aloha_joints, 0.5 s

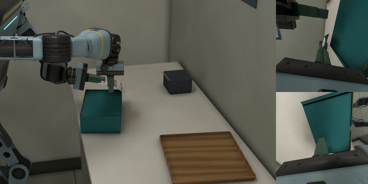R joints 110 6 -104 72 96 -77 -27, 528 4 140, 1 0 -100, -100 -5 -1, 0. L joints 44 24 -69 119 137 86 -23, 481 97 141, 97 12 -20, -21 11 -97, 0. Torso joints 471. Base. Camera 696 -1654 937, -3 90 -44, 100 4 1
[0.771, 0.419, -1.196, 2.077, 2.393, 1.505, -0.397, 0.00, 1.917, 0.101, -1.824, 1.260, 1.672, -1.336, -0.474, 0.00, 0.471, 0.000, 0.000, 0.000]

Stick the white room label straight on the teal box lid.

[0.722, 0.203, -1.364, 1.859, 2.048, 1.493, -0.178, 0.00, 1.916, 0.100, -1.824, 1.258, 1.671, -1.336, -0.474, 0.00, 0.471, 0.000, 0.000, 0.000]
